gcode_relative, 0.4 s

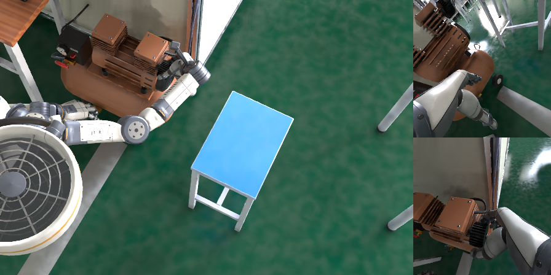R 521 -337 507, -24 64 -74, 95 -1 -31, 69, tips 15 5 124, 21 89 125, 4 89 125, -13 88 122, -27 88 109. L 272 -132 332, 0 0 -100, -87 50 -1, 96, tips 15 12 123, 21 -106 124, 4 -106 125, -13 -107 122, -28 -104 102. Camera -320 -791 2099, 39 13 -91, 44 -90 6

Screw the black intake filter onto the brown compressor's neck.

T1 G91 G1 X0.3 Y-11.6 Z15.1 A-0.2 B-5.4 C0.2 S80.2
T1 M100 (thumb) -0.1 -5.5 0.1
T1 M100 (index) 0.0 6.1 0.0
T1 M100 (middle) 0.7 6.2 0.0
T1 M100 (ring) 0.0 6.4 0.0
T1 M100 (little) -1.5 6.8 -2.0
